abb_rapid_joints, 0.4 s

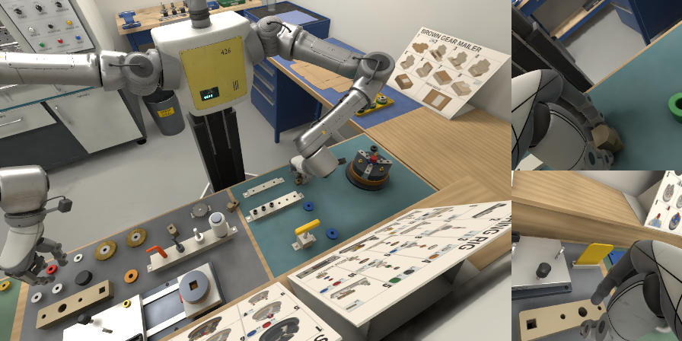R joints 46 112 -65 106 -112 49 -108, 474 -614 169, 0 1 -100, 71 -70 0, 10, tips 16 33 135, 17 71 136, 7 47 81, -11 43 71. L joints 71 46 -85 110 112 -87 -110, 455 155 18, 0 1 -100, 100 -8 0, 17, tips 15 -32 134, 25 -65 135, 7 -65 135, -11 -44 67. Torso joints 769. Camera 897 -240 732, -60 27 -75, 47 88 -6
T_ROB_R: MoveAbsJ [45.5,112.3,-65.0,106.3,-111.7,48.5,-108.4], vmax, fine, tool0;
T_ROB_R: g_MoveTo 10.3;
T_ROB_R: Set_thumb [15.6,32.6,134.5];
T_ROB_R: Set_index [16.8,71.2,135.7];
T_ROB_R: Set_middle [6.7,46.9,80.6];
T_ROB_R: Set_ring [-10.9,43.4,71.1];
T_ROB_L: MoveAbsJ [71.4,46.1,-85.0,110.4,111.8,-86.5,-109.9], vmax, fine, tool0;
T_ROB_L: g_MoveTo 16.8;
T_ROB_L: Set_thumb [15.5,-31.7,134.0];
T_ROB_L: Set_index [24.9,-64.8,135.3];
T_ROB_L: Set_middle [7.3,-64.6,135.4];
T_ROB_L: Set_ring [-10.8,-43.5,67.4];
Set_torso [769.0];

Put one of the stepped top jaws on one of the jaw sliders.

T_ROB_R: MoveAbsJ [45.5,112.3,-65.0,106.3,-111.8,48.5,-108.2], vmax, fine, tool0;
T_ROB_R: g_MoveTo 10.6;
T_ROB_R: Set_thumb [15.7,32.6,134.6];
T_ROB_R: Set_index [16.6,71.6,135.7];
T_ROB_R: Set_middle [6.6,46.8,80.5];
T_ROB_R: Set_ring [-10.9,43.4,71.2];
T_ROB_L: MoveAbsJ [72.6,48.7,-83.8,111.9,114.6,-84.6,-106.3], vmax, fine, tool0;
T_ROB_L: g_MoveTo 2.0;
T_ROB_L: Set_thumb [17.5,-51.8,128.1];
T_ROB_L: Set_index [23.6,-56.0,132.5];
T_ROB_L: Set_middle [6.5,-54.1,131.0];
T_ROB_L: Set_ring [-10.8,-44.5,62.4];
